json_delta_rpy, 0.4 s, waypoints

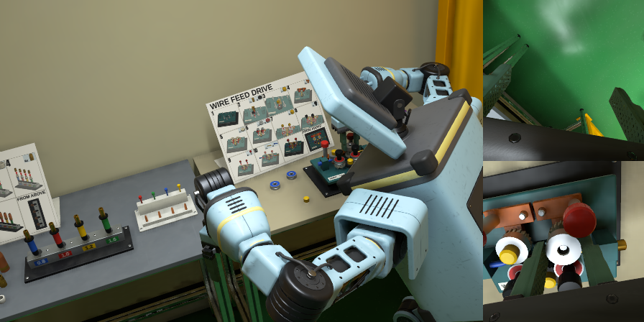R 396 -334 101, 0 0 -100, -60 -80 0, 36. L 373 421 248, 0 0 -100, 0 100 0, 110. Base. Camera -249 1123 1118, 51 -67 -54, -84 -53 -14

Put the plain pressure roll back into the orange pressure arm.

{"right": {"position": {"x": 1.0, "y": -0.3, "z": -17.3}, "rotation": {"roll": 0.0, "pitch": -0.1, "yaw": 0.0}, "grip": 0.23}, "left": {"position": {"x": 0.3, "y": -0.1, "z": 0.0}}, "base": {"forward": 0.0, "left": -0.1, "turn_left": 0.0}}
